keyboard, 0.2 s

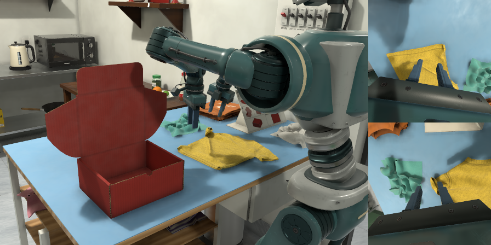R 155 462 1460, -19 96 19, 79 27 -55, 40. L 45 434 1221, -1 100 1, -35 -1 94, 36. Base. Camera 570, 1 33 94, 100 -3 0

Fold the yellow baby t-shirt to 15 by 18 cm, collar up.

R> a4 f4 q4 l5 L> a10 f14 w14 q5
